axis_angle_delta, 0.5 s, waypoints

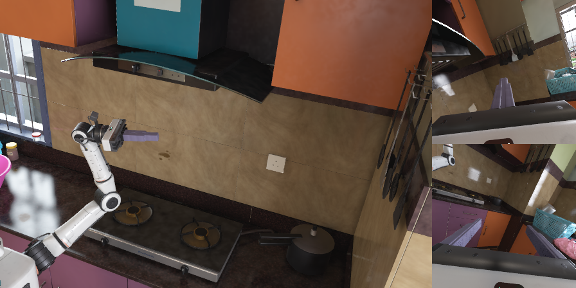R 462 -346 1062, 46 89 -7, 88 -44 21, 128. L 376 497 1550, 96 25 8, 26 -94 -21, 0. Camera 938 -543 2130, -28 85 -45, 93 35 9

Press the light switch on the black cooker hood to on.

right position: 0.0 0.0 0.0
left position: -6.2 9.1 14.1; rotation: 0.03 -0.45 0.89 34.4; gripper: 0.0
